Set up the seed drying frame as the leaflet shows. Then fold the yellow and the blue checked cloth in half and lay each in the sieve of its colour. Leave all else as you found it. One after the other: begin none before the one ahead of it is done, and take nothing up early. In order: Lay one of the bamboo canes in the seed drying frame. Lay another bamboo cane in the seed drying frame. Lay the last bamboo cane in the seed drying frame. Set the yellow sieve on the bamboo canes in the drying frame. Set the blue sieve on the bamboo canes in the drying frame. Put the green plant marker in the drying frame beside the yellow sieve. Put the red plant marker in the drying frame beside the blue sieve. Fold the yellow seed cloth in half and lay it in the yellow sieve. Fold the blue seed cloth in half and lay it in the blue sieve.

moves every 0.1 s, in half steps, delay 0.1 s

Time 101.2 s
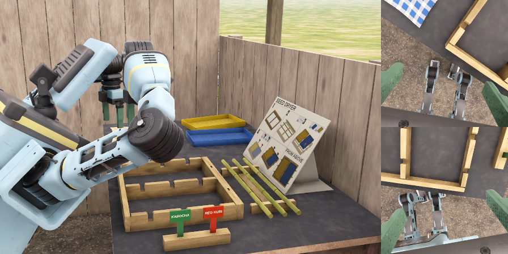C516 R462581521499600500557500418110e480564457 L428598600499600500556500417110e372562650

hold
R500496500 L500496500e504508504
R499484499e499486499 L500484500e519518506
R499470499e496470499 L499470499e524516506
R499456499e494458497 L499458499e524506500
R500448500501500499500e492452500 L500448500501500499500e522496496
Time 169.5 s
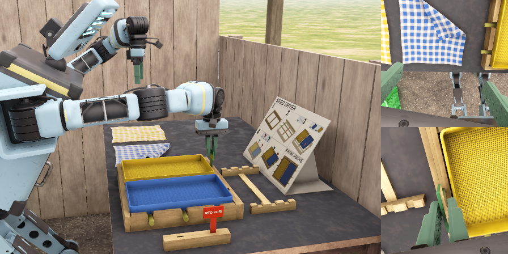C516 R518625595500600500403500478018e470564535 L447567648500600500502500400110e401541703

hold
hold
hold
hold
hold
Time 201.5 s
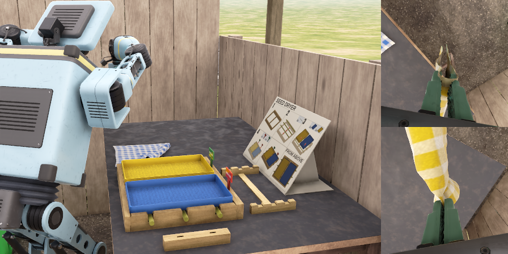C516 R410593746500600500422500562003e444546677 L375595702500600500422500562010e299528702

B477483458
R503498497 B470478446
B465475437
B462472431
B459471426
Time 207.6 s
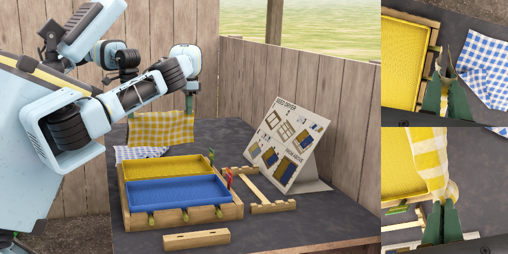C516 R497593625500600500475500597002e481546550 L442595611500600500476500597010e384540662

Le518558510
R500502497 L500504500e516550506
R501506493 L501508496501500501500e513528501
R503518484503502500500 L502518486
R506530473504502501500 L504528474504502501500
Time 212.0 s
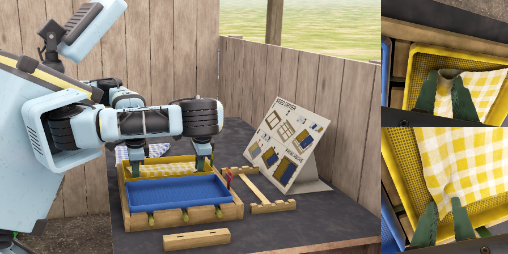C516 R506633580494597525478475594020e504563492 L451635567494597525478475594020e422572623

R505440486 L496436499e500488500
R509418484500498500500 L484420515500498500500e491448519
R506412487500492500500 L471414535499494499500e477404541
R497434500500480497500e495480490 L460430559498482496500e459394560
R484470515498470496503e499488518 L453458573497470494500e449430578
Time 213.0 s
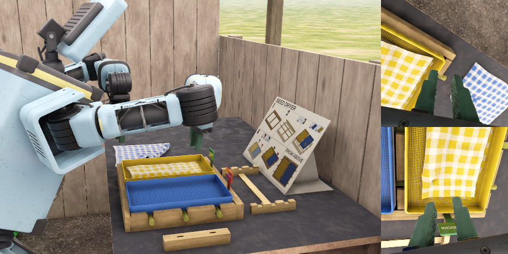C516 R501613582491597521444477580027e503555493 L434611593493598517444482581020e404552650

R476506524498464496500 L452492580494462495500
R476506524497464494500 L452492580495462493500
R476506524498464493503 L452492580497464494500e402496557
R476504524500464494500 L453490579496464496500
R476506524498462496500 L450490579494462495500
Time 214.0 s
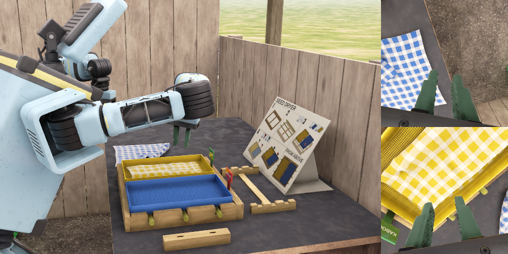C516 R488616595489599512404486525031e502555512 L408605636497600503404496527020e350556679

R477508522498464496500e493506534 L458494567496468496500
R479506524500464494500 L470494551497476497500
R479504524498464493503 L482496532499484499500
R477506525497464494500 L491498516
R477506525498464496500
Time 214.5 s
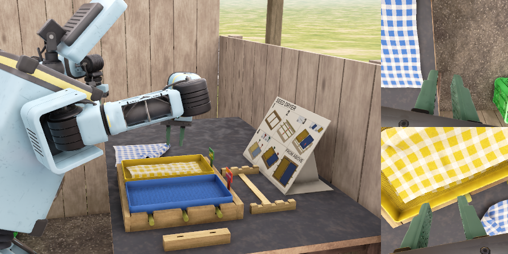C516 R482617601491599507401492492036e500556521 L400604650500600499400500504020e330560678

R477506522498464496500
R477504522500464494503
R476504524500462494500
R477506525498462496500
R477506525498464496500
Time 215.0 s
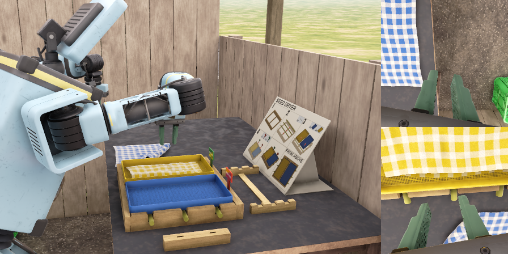C516 R477619607494600504408495462039e497557531 L400604650500600500400500504020e329560678

R477506525500464494503
R477504525500464494500
R479504524498464496500
R480504522498466496500
R481506521500470494500
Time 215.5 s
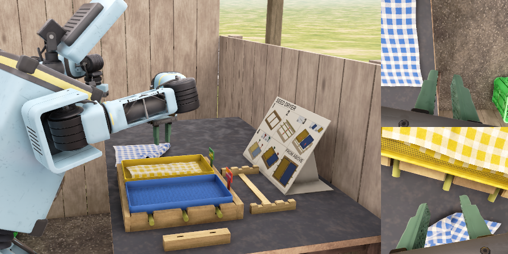C516 R470620615497600501428499431042e492558540 L400604650500600500400500504020e329560678

R485504516498478496500
R492502509500486497500
R496500504
R499500501500498500500
hold
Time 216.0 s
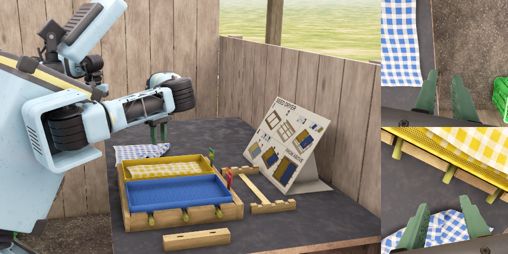C516 R468621618500600500439500421042e490559544 L400604650500600500400500504020e329560678

hold
B501500501
B503502510
B508506527
B513510545
B517513557
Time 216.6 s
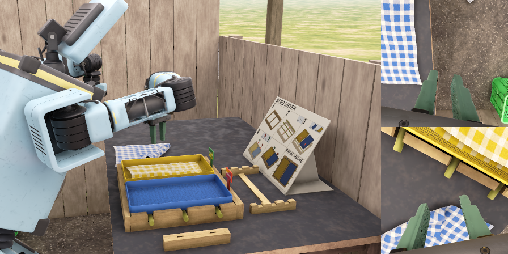C516 R467621620500600500440500420042e490559550 L398604651500600500400500502020e325560679

B518513560
B517512555
B513509542
B508506525
hold
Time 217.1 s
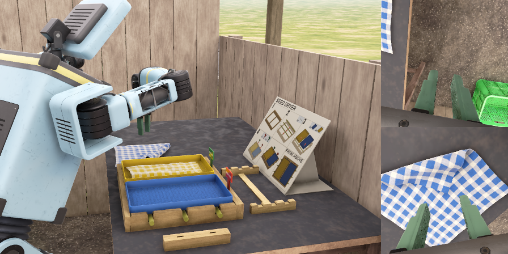C516 R449621651500600500459500409042e487559584 L376604667500600499402500481020e300560678

hold
hold
hold
hold
R503514497
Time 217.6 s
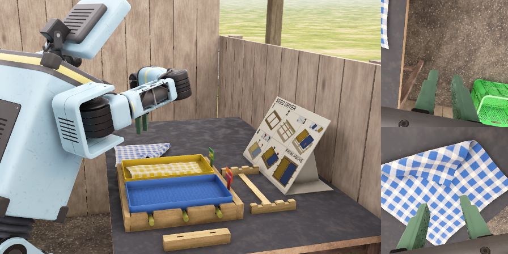C516 R447621652500600500460500408042e486559587 L374604667500600500402500479020e298560678

R510530492
R516556485
R520576481
R520582483500498500500
R515574487
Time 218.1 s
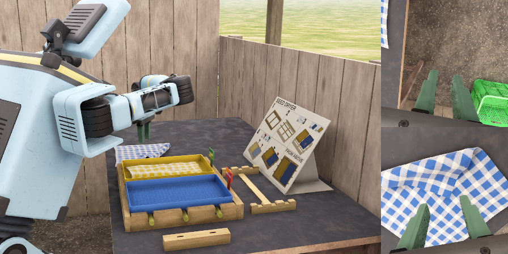C516 R450632650500600500460500408042e489565585 L374604667500600500402500479020e298560678

R508560491
R504544496
R503532500
R500524500
R500512500
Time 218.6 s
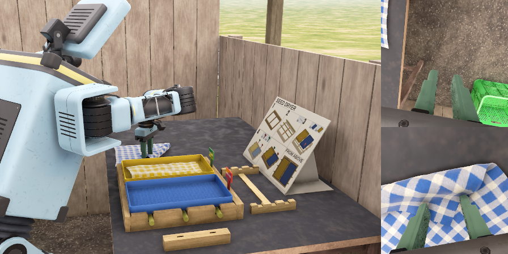C516 R453647648500600500460500408042e491573584 L374604667500600500402500479020e298560678

hold
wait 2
R500506500
R500508500500500500492
hold
R501508499500500500490
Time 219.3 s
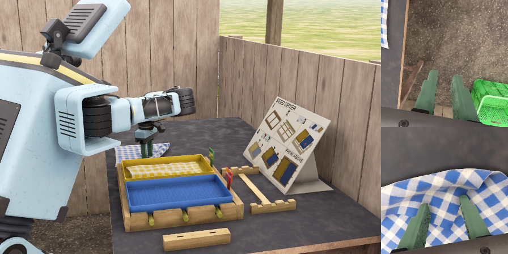C516 R453648648500600500461500408035e491574584 L374604667500600500402500479020e298560678

R504508498500500500490
R504508498500500500490
R504508498500500500490
hold
R504508498499500499497
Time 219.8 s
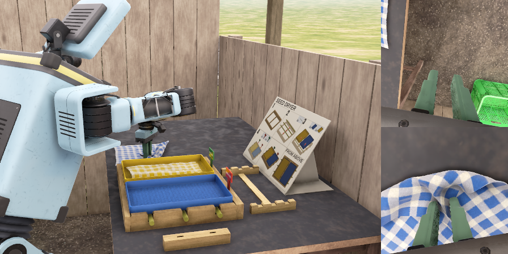C516 R453648648500600500461500408016e491574584 L374604667500600500402500479020e298560678

hold
hold
R503508497500500500493
R503508497500500500493
R503508497
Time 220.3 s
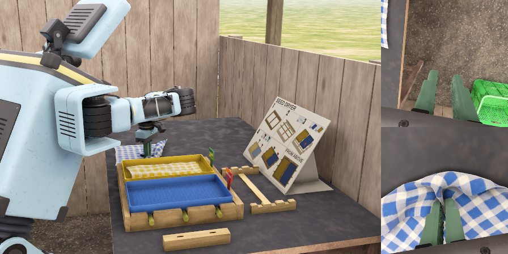C516 R453648648500600500461500408005e491574584 L374604667500600500402500479020e298560678

hold
hold
hold
hold
hold
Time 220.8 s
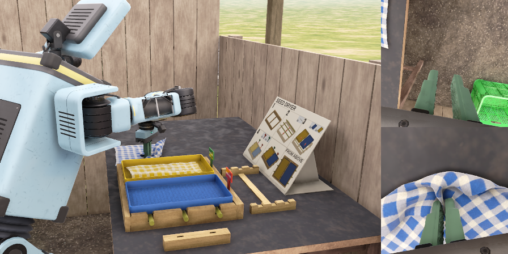C516 R453648648500600501461501408005e491574584 L374604667500600500402500479020e298560678

hold
R506494497500500503500
R510480495500500508500
R525462490506500517495
R540454482511500524500
R557466476511502529500e558500421
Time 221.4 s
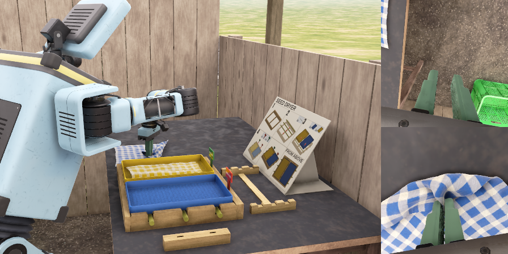C516 R455645647496600501461500408004e495573579 L374604667500600499402500479020e298560678

R562484473512500532500e554514417
R564504471513500533500
R560516473513500531500
R547518481508500524500
R531518487505500515523
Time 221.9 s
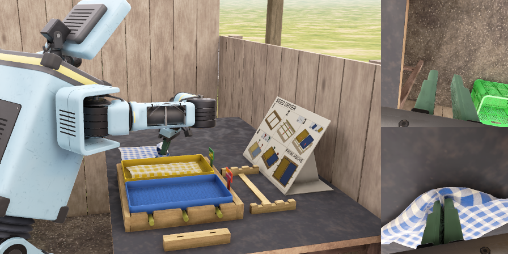C516 R470640640469594513460500408003e508578558 L374604667500600499402500479020e298560678

R517510494
R513504495501500501532
R511496494
R512494492
R510494495
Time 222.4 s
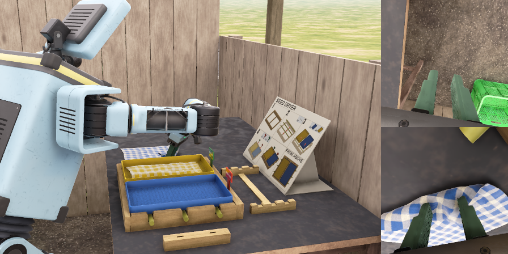C516 R477643638460590517460500408036e510581553 L374604667500600500402500479020e298560678

hold
hold
hold
hold
hold
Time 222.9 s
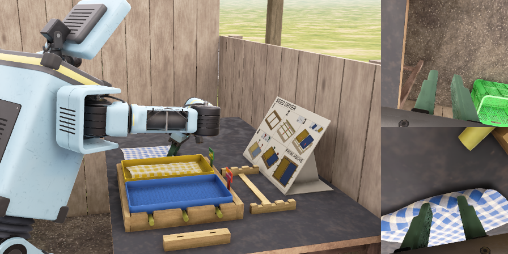C516 R478642637460590517460500408036e510581552 L374604667500600500402500479020e298560678

R500490500498500496500
R501476501495500490503
R504452501492500482500
R506434500489500474504
R507420498487500469500e489426527
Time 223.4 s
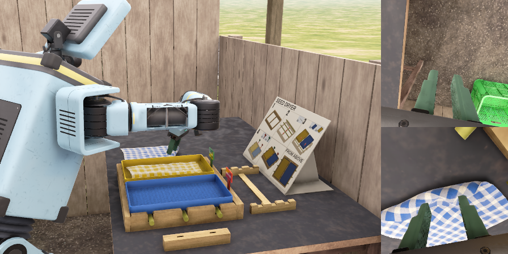C516 R479637637466593514460500408039e510576554 L374604667500600500402500479020e298560678

R506418497486500468500e484428529
R507416498486500468500e480434531
R506426497489500471500e480444531
R506442500492500479500e481452521
R501466499494500486503e487472515
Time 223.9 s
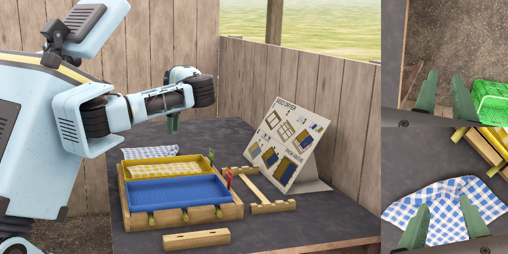C516 R480614636496600502461501408042e506559561 L374604667500600500402500479020e298560678

R501486499e493488507
hold
hold
hold
hold
hold
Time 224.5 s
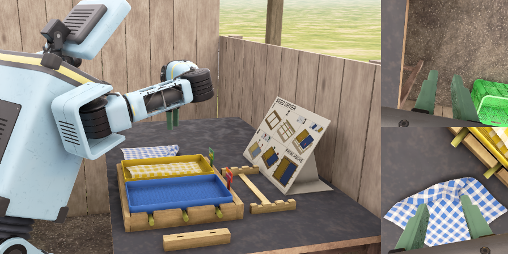C516 R481611636500600500461500408045e504555563 L374604667500600500402500479020e298560678

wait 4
R493508499500498500500 L513504501
R483516501500494500500 L527512503
R465530503500488500500 L550522505
R451542504500482500500 L571530505
R444548506500480500500 L587536506
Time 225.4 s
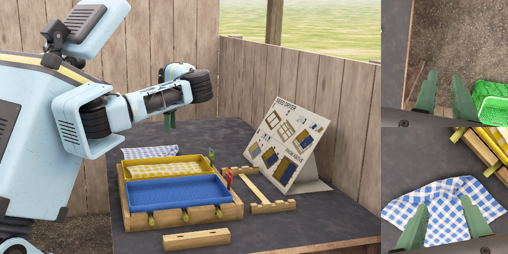C516 R477614636500600500465500406045e504556564 L380606668500600499402500479020e304560680

R446546505500480500500 L595538505e596504522
R459534503500484500500 L599538506e596500516
R475522501500490500500 L599540506
R489510501 L597540507
L595540508
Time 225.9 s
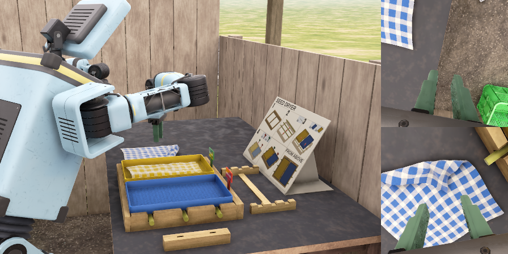C516 R465625637500600500479500402045e501561570 L405616669499600499402499479020e329562685

R500500500 L591538507
L581532506
L560522506
L537516504
L517508502
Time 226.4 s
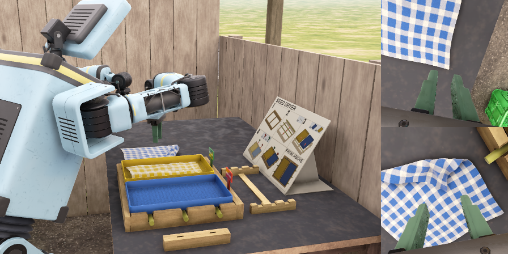C516 R465625637500600500480500402045e501561570 L427625670499600499402499480020e351566683

hold
hold
hold
R500510500500494500497 L500510500
R501524499500488500495 L500526500
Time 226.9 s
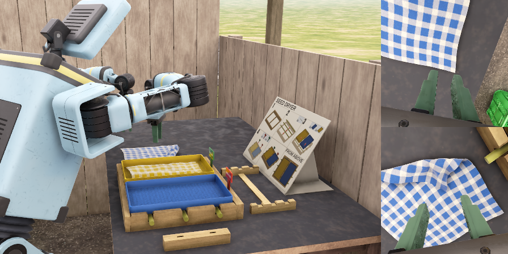C516 R465625637500600500480500402045e501561570 L429627671500600500402500479020e352567683

R503542497500480500500 L500550500
R504556498500472500497 L500566500
R501564499500470500500 L500568500
R501562499500474500500 L500562500
R501552499500482500500 L499550499
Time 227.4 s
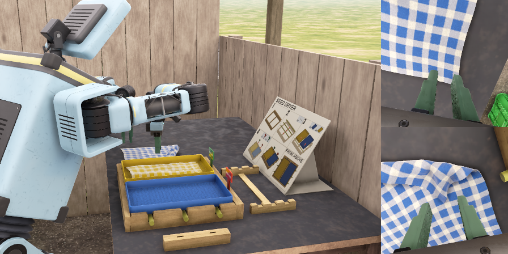C516 R465638637500600500502500400037e502568571 L429641671500600500402500479020e353574683

R501540499 L500538497
R500530500500498500500 L500528500e504508498
R500524500 L500522500
L500512500
R500504500
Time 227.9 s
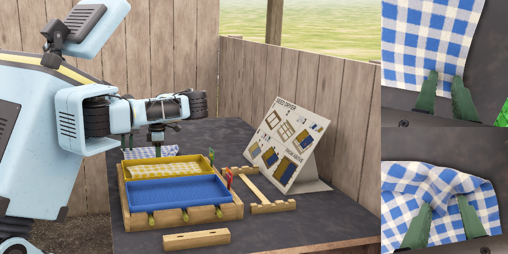C516 R465647636500600500507500400037e501573571 L429649670500600500402500479020e354578682

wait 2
R501500501500500500489
R503500500500500500479
R503500500
R503500500500500500486
R504500501
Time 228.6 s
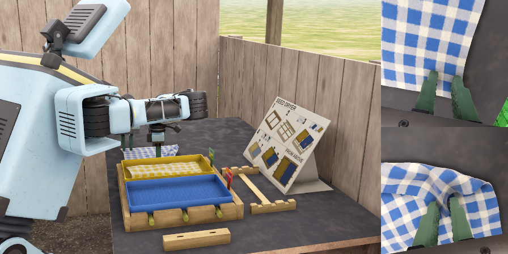C516 R466647636500600500507500400016e501574571 L429649670500600500402500479020e354578682

R504500501500500500495
hold
R503500500
hold
hold
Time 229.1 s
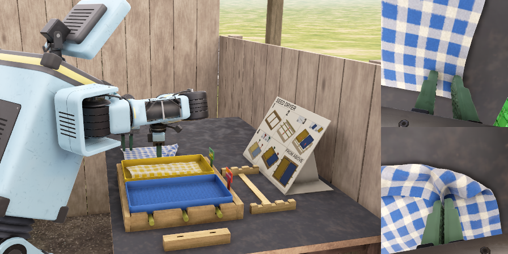C516 R466647636500600500507500400003e501574571 L429649670500600500402500479020e354578682

hold
R500490503502500504500 L496506504
R502480504502500510500 L490506508
R506470505506500517500 L485506513
R510466507507500522500 L481506515
R517470508508500526500 L478506518
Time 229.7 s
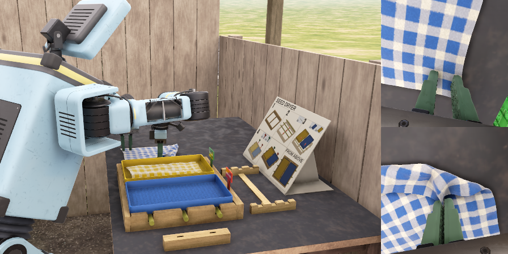C516 R467643637493600502507503400003e503573568 L428649671500600500402500480020e353578682

R522478509510500531500e519508464 L478506518
R524490506510500533500 L478506518
R527500503509500532500 L478506518
R528512501509500529500 L477506517
R528518501510500528500 L477506517
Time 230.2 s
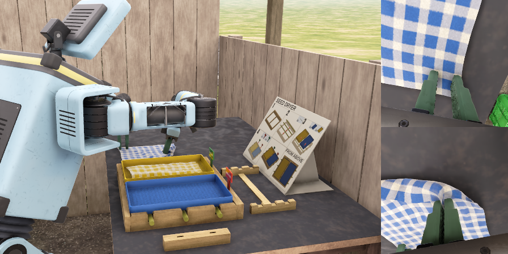C516 R473639638466594511505513401003e508577559 L423649675501600499402500479020e348578684

R524520500508500521500 L480506517
R518518501505500513500 L484506515
R510510501502500507500
hold
hold
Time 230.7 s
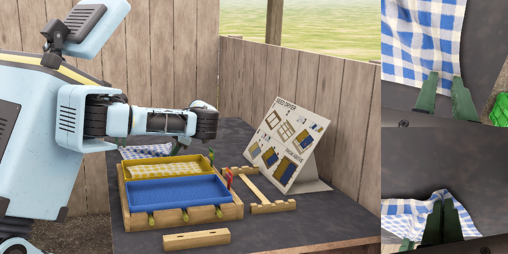C516 R478642639452586516502520402003e509584554 L420649678501600499402501480020e344578684

hold
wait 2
R503500500500500500517
R506500500500500500535
R510496498
R513490495500500500522
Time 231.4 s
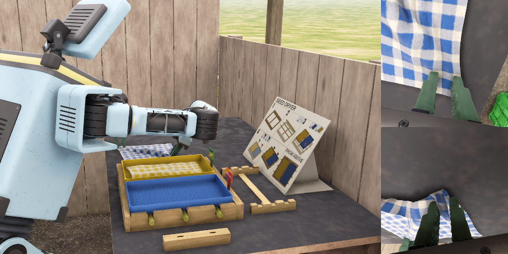C516 R479642639451586516502520402022e509584554 L420649678501600499402500480020e344578684

R514478496
R513470498500500497500
R513460498495500487500
R513458498492500476500
R507472501495500482500
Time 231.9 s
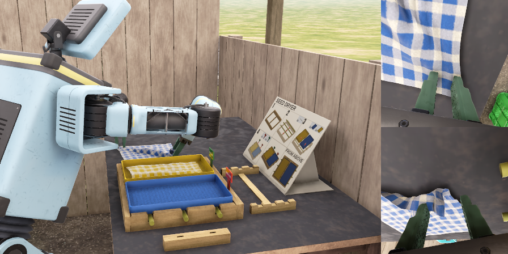C516 R483636637454588515503519402044e510580553 L420649678501600499402500480020e344578684

R501490501 L494506503
hold
hold
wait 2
R497502500
hold
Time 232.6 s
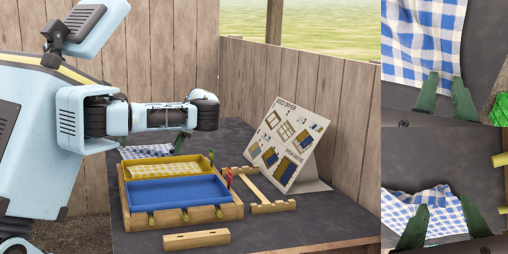C516 R483632637461591513504516401044e510577554 L420649678501600500402500479020e344578684

R499500501
hold
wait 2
R489502506497504497495
R475502513495510493483
R458500519492516488500
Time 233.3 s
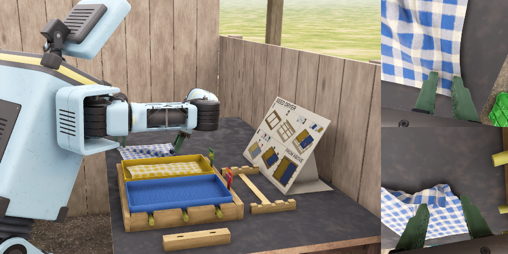C516 R483633638462592513503515401042e510577554 L420649678501600500402500479020e344578684

R449502524491520483489e484474539
R446512524491520483500
R454522521491518483500
R474538511492512485500
R493548502495506487500
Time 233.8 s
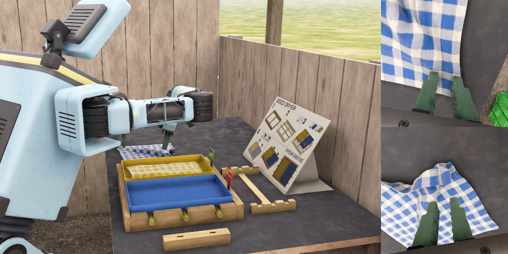C516 R470635643477597510489507401017e505572565 L420649678501600500402500479020e344578684

R510548495497502492500
R518538492498500496500
R525526487
R530514484
R533508484499500499500
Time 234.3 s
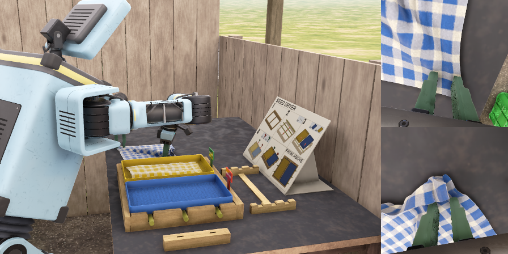C516 R473646642484598507486505401017e504576566 L420649678501600499402500479020e344578684

R533506484
R535504486500500500497
R533502487
R533502487
R533500487499500499504
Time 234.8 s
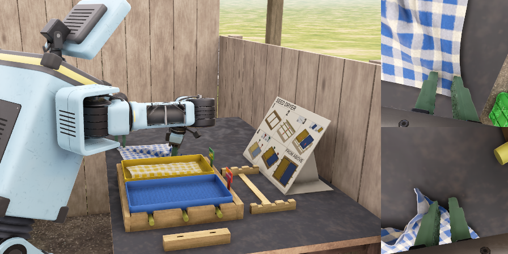C516 R482647637484598507486505401014e507577560 L420649678501600500402500479020e344578684

R535496486
R533490487499500499508e506486487
R522472490498500496500
R511456497497500492504
R503456500497500492500
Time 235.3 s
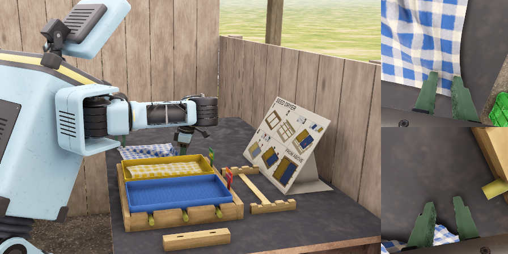C516 R490645634485599506486504401026e509574556 L420649678501600500402500479020e344578684

R501466501497500494500
R500482500498500496500
hold
hold
hold
